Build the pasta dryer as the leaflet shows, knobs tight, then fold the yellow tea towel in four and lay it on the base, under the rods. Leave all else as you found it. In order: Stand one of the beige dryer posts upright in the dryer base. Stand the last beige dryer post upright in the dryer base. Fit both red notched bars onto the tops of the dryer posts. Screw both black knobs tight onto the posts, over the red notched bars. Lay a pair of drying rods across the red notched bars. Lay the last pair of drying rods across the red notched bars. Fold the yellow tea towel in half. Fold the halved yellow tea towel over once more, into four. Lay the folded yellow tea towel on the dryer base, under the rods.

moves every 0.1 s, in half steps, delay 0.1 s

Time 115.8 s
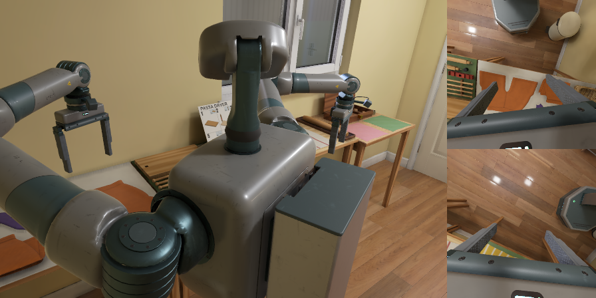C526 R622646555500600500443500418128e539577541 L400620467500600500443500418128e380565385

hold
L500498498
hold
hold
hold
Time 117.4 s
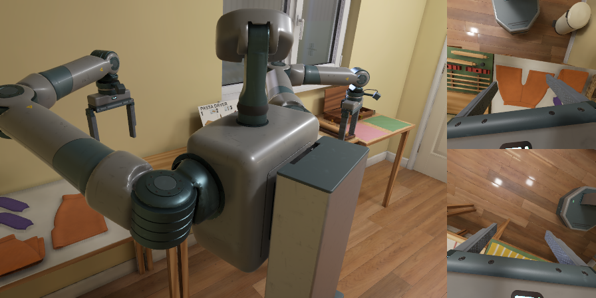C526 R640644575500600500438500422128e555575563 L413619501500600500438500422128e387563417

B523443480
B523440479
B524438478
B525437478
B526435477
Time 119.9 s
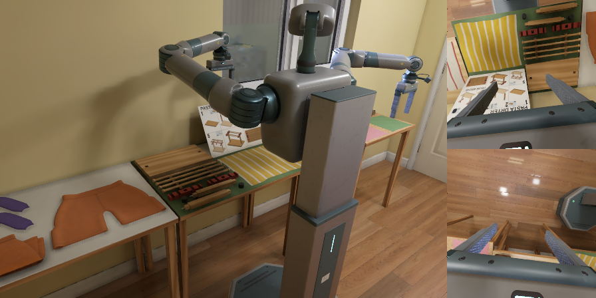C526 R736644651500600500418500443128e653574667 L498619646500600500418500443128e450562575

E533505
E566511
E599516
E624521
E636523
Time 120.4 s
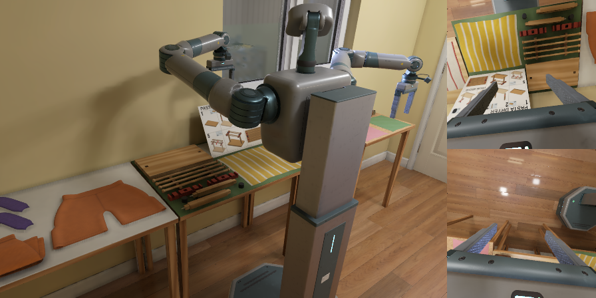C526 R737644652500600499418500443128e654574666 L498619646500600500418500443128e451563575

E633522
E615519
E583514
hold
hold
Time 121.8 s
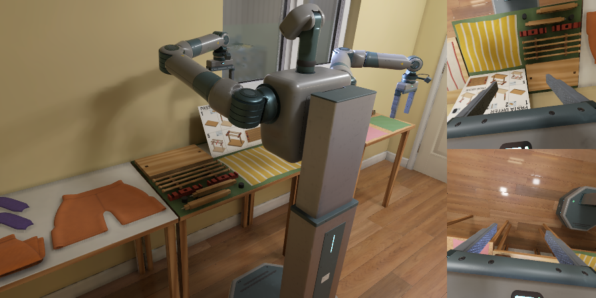C526 R736644651500600500418500443128e653574666 L498619645501600500418500443128e450563575

L532512488498496480500e491520498
L543516484498494472500e485524493
L555516479496490465500e481530489
L566514475495488456500e478540489
L576508473492484451500e473546482
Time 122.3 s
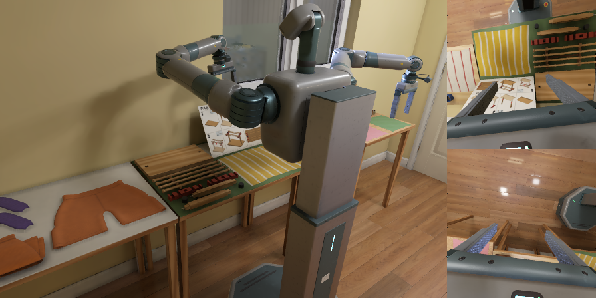C526 R736644651500600500418500443128e653574666 L506622643519598498422514439128e448567574

L580502471490482444500e470554480
L584490469487476439500e470560480
L587476469482472432500e465564470
L586460470478468427500e465570467
L579446475474464423500e463572463
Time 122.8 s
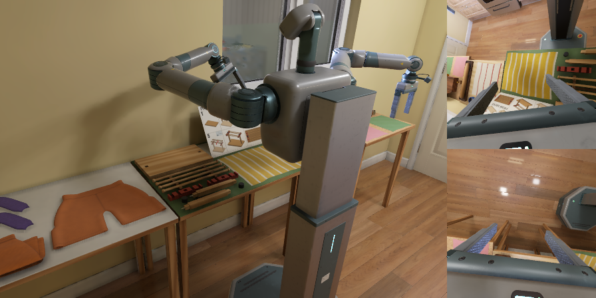C526 R736644651500600500418500443128e653574666 L524621637559581496445537425128e441577569

L567430480469462419500e464582456
L549416489463458416500e465582452
L528404498458454414500e464586443
L505398510450452413500e467588437
L478400520443450412500e469584434
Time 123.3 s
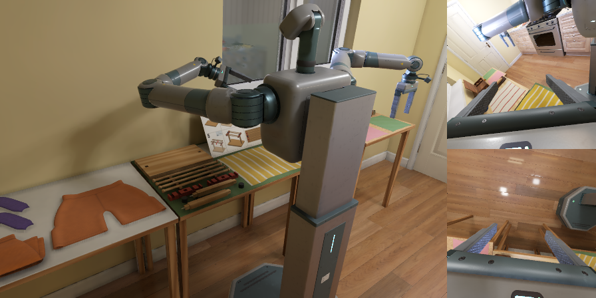C526 R736644651500600500418500443128e654574666 L536605635594534506494533406128e432593558

L449408533438450413500e473586430
L421424540432450410500e474582423
L396444548426450411500e478582418
L375472551422450413500e482580414
L359502551418452414500e484576408
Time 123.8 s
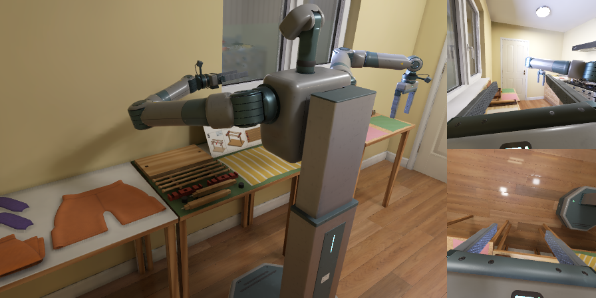C526 R736644651500600500418500443128e654575666 L523589643590483539534475410128e426609542

L352536545415456415500e488572406
L350570535412458415500e491564406
L356602522410460418500
L364630505409464422500
L381652486409468425500
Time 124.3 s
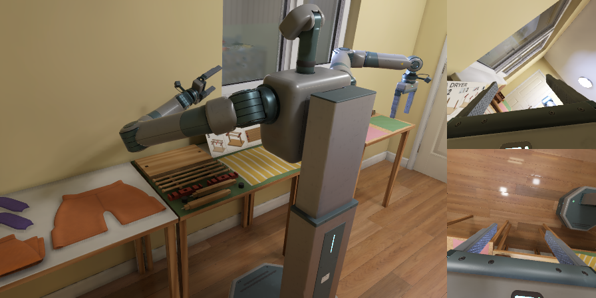C526 R736644651500600500418500443128e654575666 L492601652556477580519410460128e422623522

L400666463409470428500
L421674441409472431500e504530406
L444678421411476435500e507526411
L467676403414480437500e507520414
L487666389417482443500e505508420
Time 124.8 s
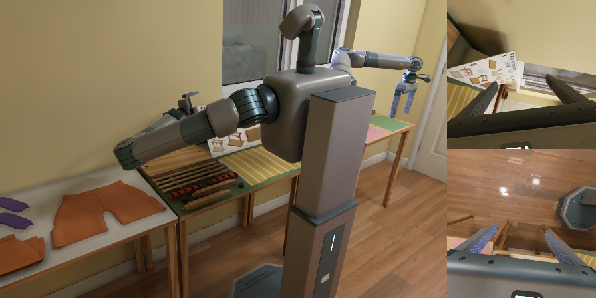C526 R736644651500600500418500443128e654575666 L473633644535510593474405519128e422630501

L504652378419486447500e505502426
L516636370424488451500e504496430
L529618364428492455500e505494436
L536600365433494459500e504492443
L540582369439496464500e503490450
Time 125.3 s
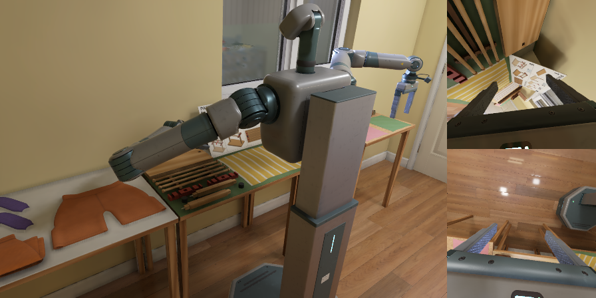C526 R736644651500600500418500443128e654575666 L475668616538551578437453562128e424631484

L542566376443496468500e503490456
L540550385451498471500e504490461
L537536398455500475500e503492469
L534528411463500479500e504492474
L529518425470502483500e503494481
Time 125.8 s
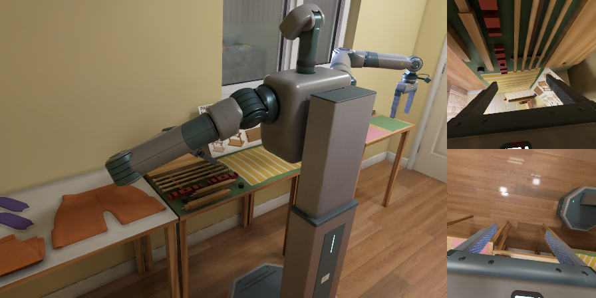C526 R736644651500600500418500443128e654575666 L483681591550567555429495570128e425629473

L524512441478500486500e502492486
L514506459484500491500e502498491
L509504477e501500496
hold
hold
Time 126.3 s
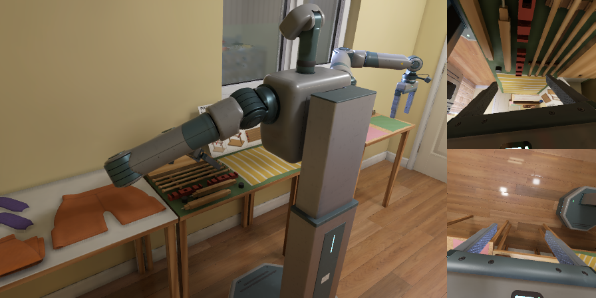C526 R736644651500600500418500443128e653575666 L487683581555570546429510570128e425628469

L500498497500502500500
hold
hold
L499512473503508503460
L500528448506514505460
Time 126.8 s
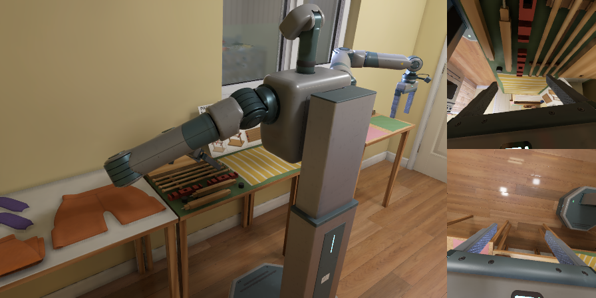C526 R736644651500600500418500443128e653575666 L487683581555570545430511570127e425628469

L501548428509524508460
L501558425511526509460
L500560445511524509460
L500552466508520506484
L500534487
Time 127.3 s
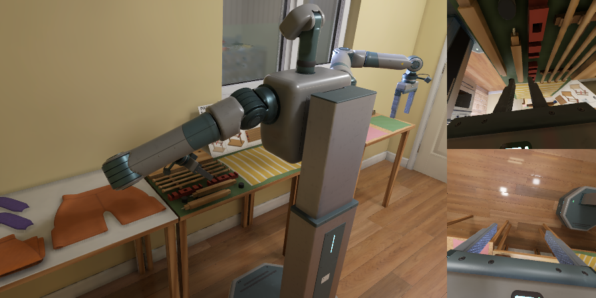C526 R736644651500600500418500443128e654575666 L487693569558570541440503580033e427625461

hold
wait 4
L500498497
hold
L501496498
hold
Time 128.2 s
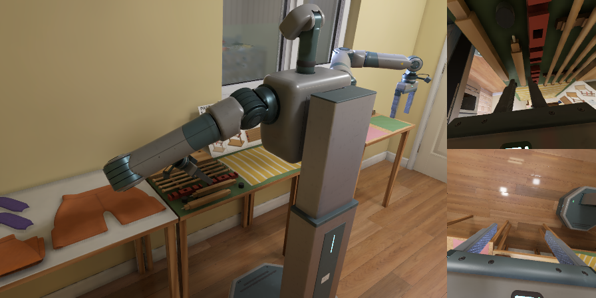C526 R736644651500600500418500443128e653575666 L487697567559571539445500583031e427626461

hold
hold
L504518501
L507536504500500503500
L513554506
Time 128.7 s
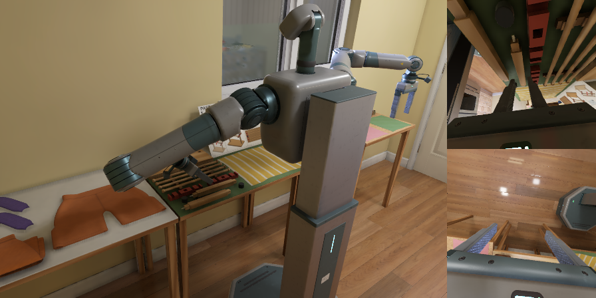C526 R736644651500600500418500443128e653575666 L488698568559571539445500583031e428627462

L513558509
L515552507
L510542506
L507524504
L503510500
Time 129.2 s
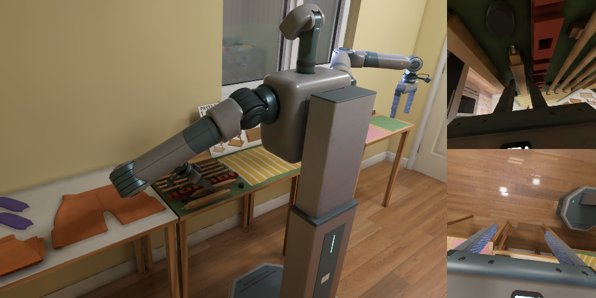C526 R736644651500600500418500443128e653575666 L491709570559571539445500583031e430635465

hold
hold
hold
L498500499500502500468
hold
hold
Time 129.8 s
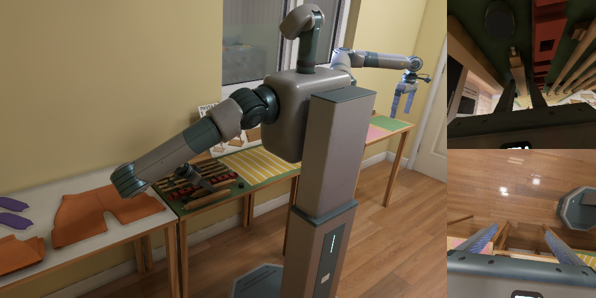C526 R736644651500600500418500443128e653575666 L491710570558571539445500583026e430635465

hold
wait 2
L500474500502500501500
L499446504502502504500
L494420516504510514500
L491412526505518525500
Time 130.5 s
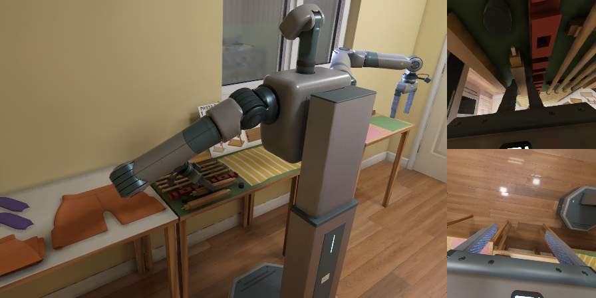C526 R736644651500600500418500443128e653575666 L491708570558572539445499584023e430634465

L485410537507524532500
L482414543509526536500
L481416547507528538500
L480420548507528538500
L479422556507528538500
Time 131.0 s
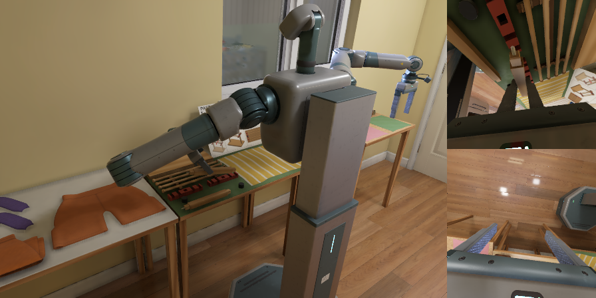C526 R736644651500600500418500443128e653575666 L488688578546582533462484591023e425630476

L475428563509528539500
L475432573509528539500
L473436582509528539500
L470440588509528539500
L470440590508528541500
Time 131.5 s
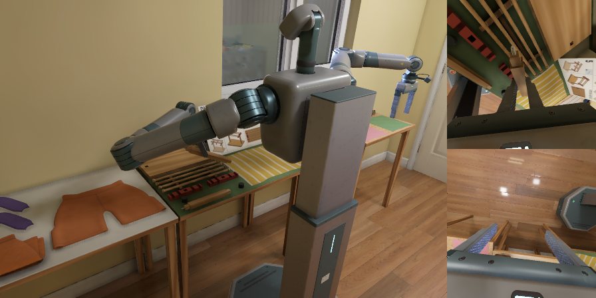C526 R736644651500600500418500443128e653575666 L483673592528591530488472595023e421628500

L469444592508528541500
L471448593509528539500
L472452594509526539500
L475458594509528539500
L476464593509528539500
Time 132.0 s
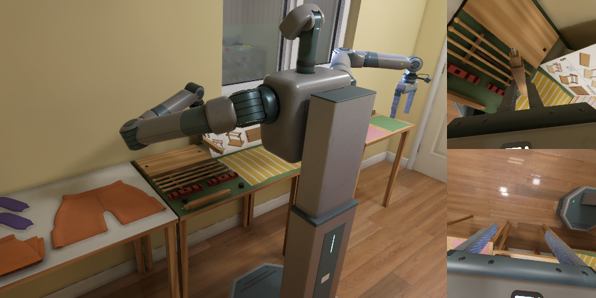C526 R736644651500600500418500443128e653575666 L476662613507595532518468593023e423621525

L478468594509528539500
L478472594509528539500
L481474594509528539500
L482478589509528539500
L484482586510528540500
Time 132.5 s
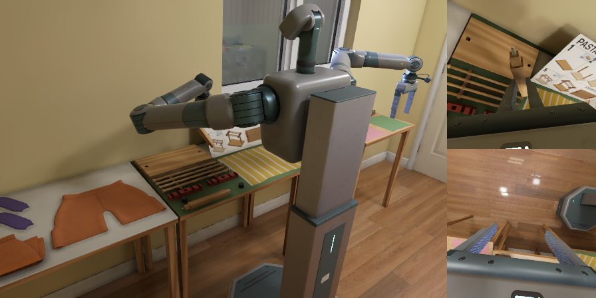C526 R736644651500600500418500443128e654575666 L471656634487592537546472585023e428613544

L489488580510528540500
L493494576510528537500
L496498570510528537500
L498504564509528539500
L502516557507526538500
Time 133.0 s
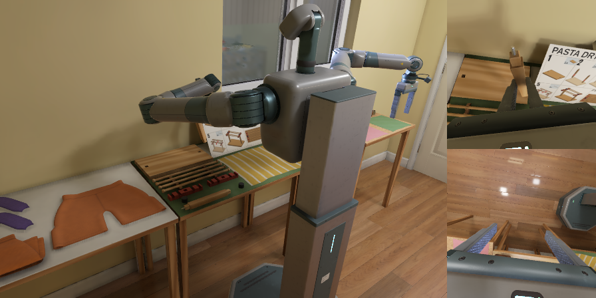C526 R736644651500600500418500443128e653575666 L469654652470583548568484571023e433608556

L507526548507524535500
L507536532506520526500
L509536518506516518500
L505526507504510511500
hold
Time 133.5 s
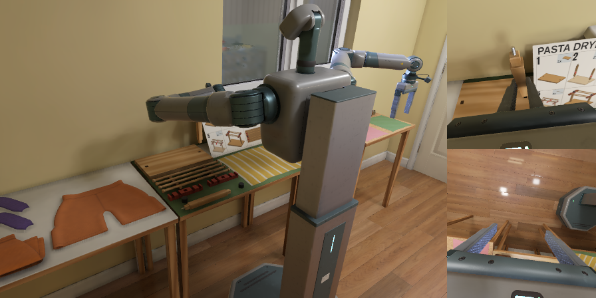C526 R736644651500600500418500443128e653575666 L470660662460572557581499558023e438610562

hold
hold
hold
L497512497
L495526496501500498500
L495538496
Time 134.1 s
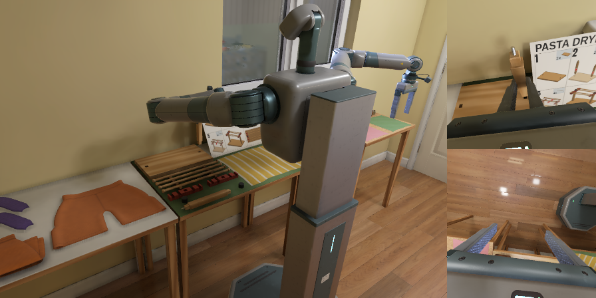C526 R736644651500600500418500443128e653575666 L470661662460571558583500556023e438611562

L498540496
L500538497
L501538496
L500536497
L500534497
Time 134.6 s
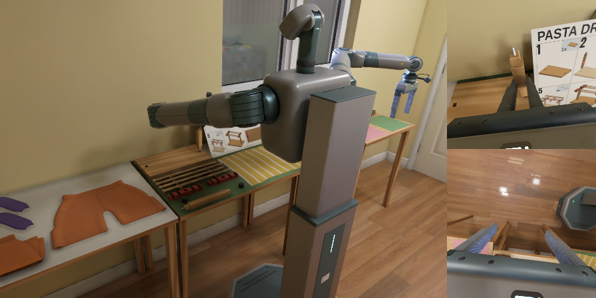C526 R736644651500600500418500443128e653575666 L470671662460571559583500556023e439616560

L500536497
L500536497
L500526497
hold
hold
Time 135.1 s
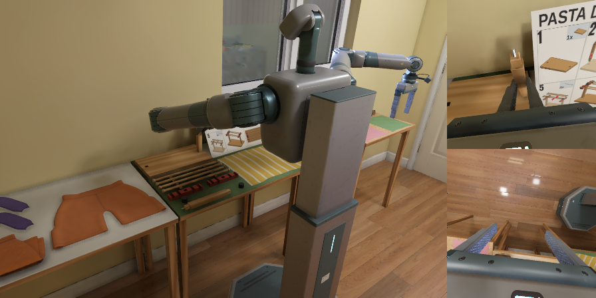C526 R736644651500600500418500443128e653575666 L470678662460570559583500556023e440621560

hold
hold
L500498497501498498514
hold
hold
hold
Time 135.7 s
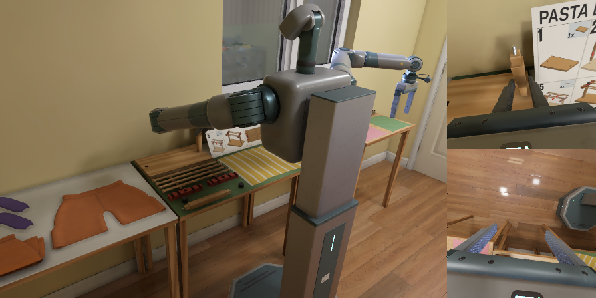C526 R736644651500600500418500443128e653575666 L470679662460570559582499557037e440621560

L503488490
L512472476501500498500
L522456461503496490500
L531446448507490477500
L530456437506486465500
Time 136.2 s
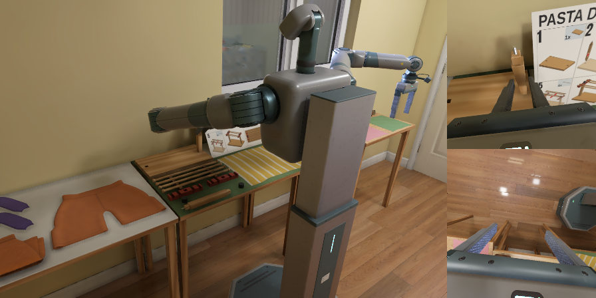C526 R736644651500600500418500443128e653575666 L472676660461571559582497557037e439620558

L521476423505482460500
L511500413504480459500
L505512405502480457500
L504518403502480457497
L503518403502480457500
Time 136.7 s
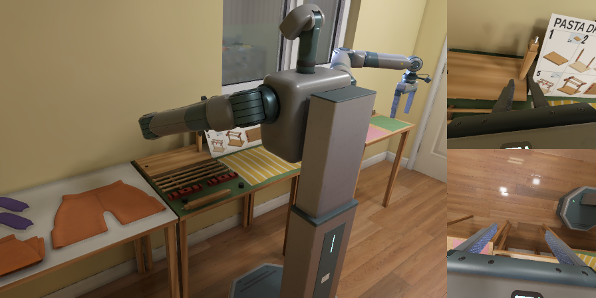C526 R736644651500600500418500443128e653575666 L476671644474578558570474567037e432623546

L505520405501478459500
L505520405499478457500
L505520405499478457500
L503520403499480457500
L502520402498480459500
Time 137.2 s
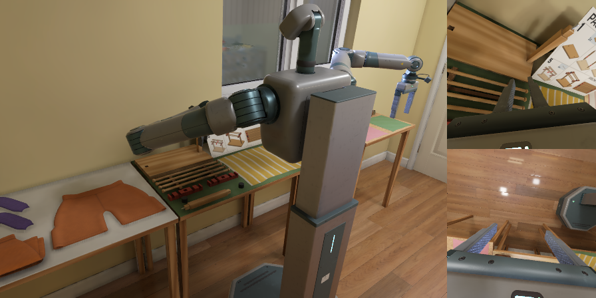C526 R736644651500600500418500443128e654575666 L477676623491583556547454576034e426629524

L502518402498478459500
L503518400495478459500
L505518402494478458500
L505518402491478458500
L505518402490478460500
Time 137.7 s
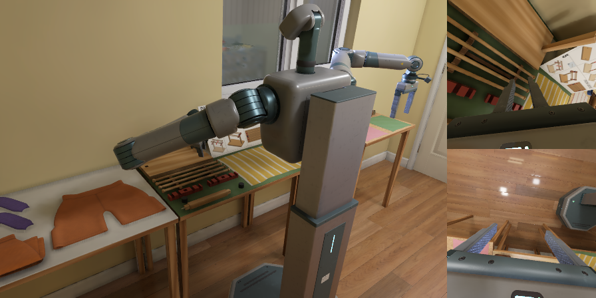C526 R736644651500600500418500443128e654575666 L478680603508584554518446582034e422630498

L505518402490478460500
L503518400490480460500
L502518402487480460500
L502516402486480461500
L504516403484480460500
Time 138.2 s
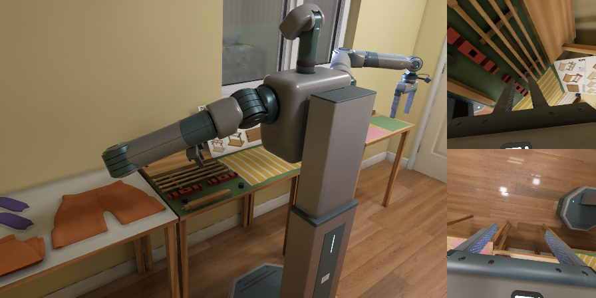C526 R736644651500600500418500443128e654575666 L479684582525583550489451587034e422622473

L505516402484480460500
L505516402483480462500
L505516402483480462500
L504516403483480462500
L505516405481480460500
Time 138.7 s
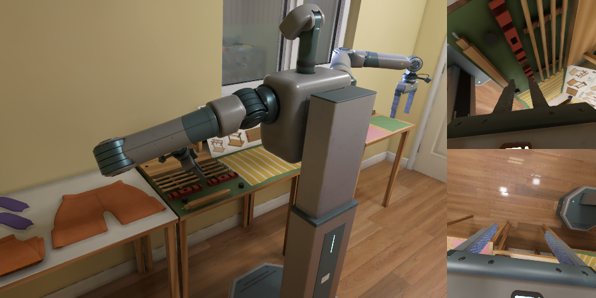C526 R736644651500600500418500443128e653575666 L480688561541579545464469588034e425609455

L503520416481480463500
L503528434482482466500
L502536457483484470500
L504536477485490477500
L503528490490494487500
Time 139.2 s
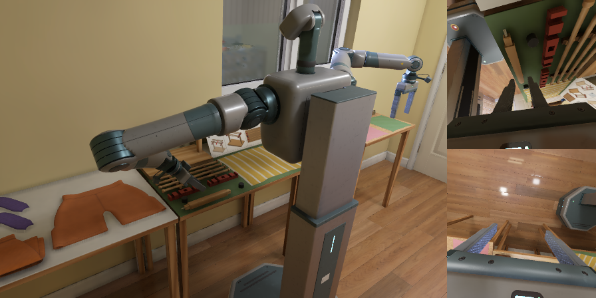C526 R736644651500600500418500443128e653575666 L480693545555572542446493584034e427601446

L502516494495498493500
L501506496
hold
L501498498
hold
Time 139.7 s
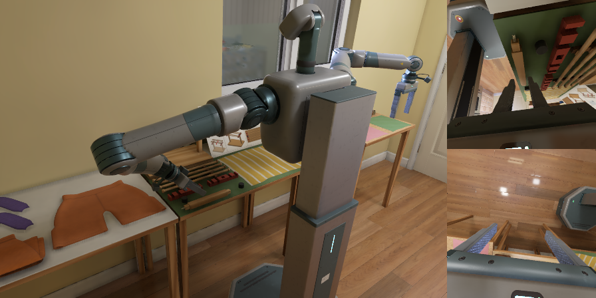C526 R736644651500600500418500443128e653575666 L481697544559570540443500582034e427603447

L500502500
L503516503
L506534505499500502500
L511550509
L512558510
L513552509e496538526
